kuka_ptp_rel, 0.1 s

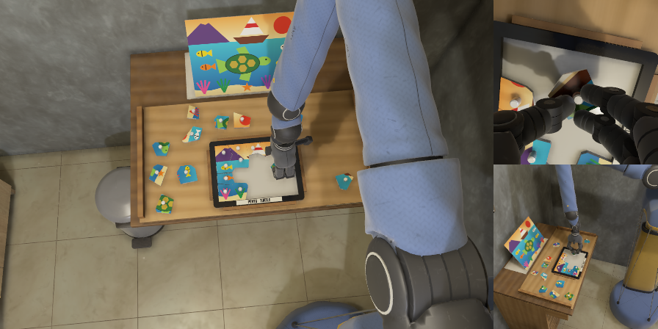R joints 5 106 -81 124 -14 -17 2, 159 -664 77, 0 1 -100, -8 100 1, 1, tips 0 -12 177, 15 14 178, -15 9 177. Torso joints 914. Base. Camera 322 -210 1348, -5 -35 -94, -99 14 0

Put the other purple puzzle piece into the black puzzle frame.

PTP_REL {A1 -0.10, A2 -0.21, A3 1.80, A4 -1.04, A5 -1.43, A6 0.92, A7 -7.50}
GRIP(0.0)
